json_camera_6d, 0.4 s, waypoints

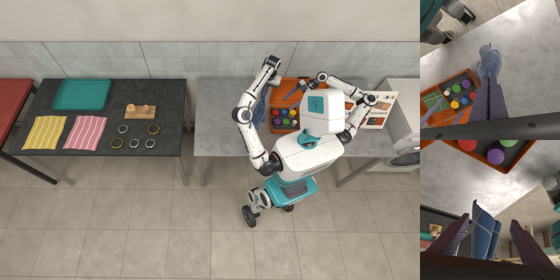R 528 -248 1551, -65 57 50, 36 82 -45, 80. L 314 -259 1361, 1 48 88, -95 -28 16, 2. Base. Camera 1530, -1 -48 -87
{"right": {"position": [0.528, -0.248, 1.551], "rotation": [0.665, 0.115, 0.738, 0.361, 0.815, -0.453], "gripper": 0.080}, "left": {"position": [0.314, -0.259, 1.361], "rotation": [-0.323, 0.830, -0.454, -0.946, -0.280, 0.163], "gripper": 0.002}, "base": [0.000, 0.000, 0.000]}

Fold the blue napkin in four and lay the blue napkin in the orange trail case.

{"right": {"position": [0.528, -0.248, 1.551], "rotation": [0.665, 0.115, 0.738, 0.361, 0.815, -0.453], "gripper": 0.080}, "left": {"position": [0.314, -0.259, 1.361], "rotation": [-0.323, 0.830, -0.454, -0.946, -0.279, 0.162], "gripper": 0.004}, "base": [0.000, 0.000, 0.000]}
